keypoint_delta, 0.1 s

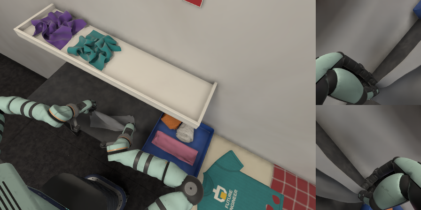R -42 811 263, 8 97 22, 32 -24 92, 0, tips 14 37 102, 17 48 104, 4 47 104. L -239 809 365, 13 97 19, -56 23 -79, 0, tips 14 -36 103, 17 -48 105, 3 -49 104. Base. Camera 1776, 10 89 45, 99 -12 0

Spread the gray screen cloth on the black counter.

R508480498507496522509488529t500508497i500493497m500498499 L503480499517495523516490522t501490496i500510496m500502499 B500500500
